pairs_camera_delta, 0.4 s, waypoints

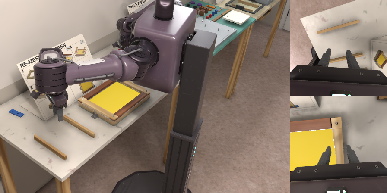R -103 -123 1854, -7 79 61, 59 -46 66, 42. L -368 79 1444, -7 79 60, -55 -53 64, 42. Base. Camera 1131, 7 -79 -61

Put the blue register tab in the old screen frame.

R: position x=+0 y=+0 z=+0 | L: position x=+0 y=+0 z=+0 | base forward=-3 left=+4 turn_left=-2.5
